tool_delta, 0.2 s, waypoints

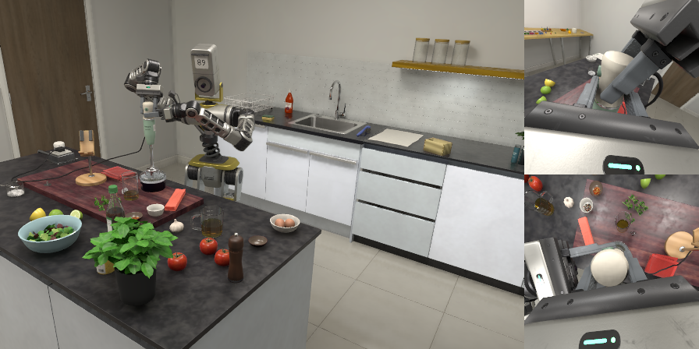R -504 425 1867, -4 92 -40, -99 0 10, 44. L -503 435 1870, -98 15 10, 11 -1 99, 44. Base. Camera 831, 1 36 93, 100 -3 0

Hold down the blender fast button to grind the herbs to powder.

R498499503500500500490 L503498500501500501490
